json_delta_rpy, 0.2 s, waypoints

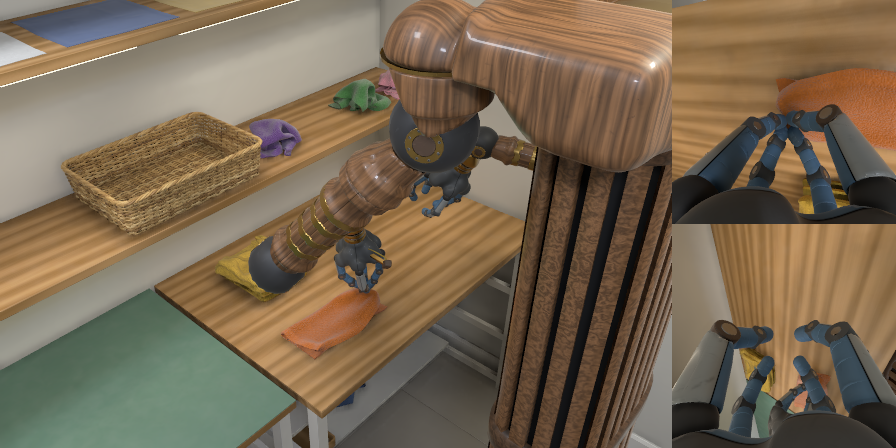R 517 -360 230, 57 0 -82, -58 71 -41, 49, tips 0 -35 179, 34 0 179, 0 34 179, -35 0 179. L 524 -109 74, -2 -22 -98, -65 74 -15, 2, tips 0 18 177, 7 0 180, -5 -3 180, -14 3 174. Base. Camera -407 936 1196, 59 -59 -55, -72 -69 -3

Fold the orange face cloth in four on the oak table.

{"right": {"position": {"x": -0.1, "y": 0.0, "z": 0.0}, "thumb": {"thumb_x": 0.0, "thumb_y": -0.1, "thumb_z": 0.0}, "index": {"index_x": 0.1, "index_y": 0.0, "index_z": 0.0}, "middle": {"middle_x": 0.0, "middle_y": 0.1, "middle_z": 0.0}, "ring": {"ring_x": -0.1, "ring_y": 0.0, "ring_z": 0.0}}, "left": {"position": {"x": -0.6, "y": -7.6, "z": -12.9}, "rotation": {"roll": 1.5, "pitch": 0.0, "yaw": 0.0}, "grip": 0.00, "thumb": {"thumb_x": 0.0, "thumb_y": -27.6, "thumb_z": -19.0}, "index": {"index_x": -44.1, "index_y": -0.7, "index_z": -40.7}, "middle": {"middle_x": 4.5, "middle_y": 45.1, "middle_z": -40.7}, "ring": {"ring_x": 33.7, "ring_y": -2.9, "ring_z": -25.7}}}
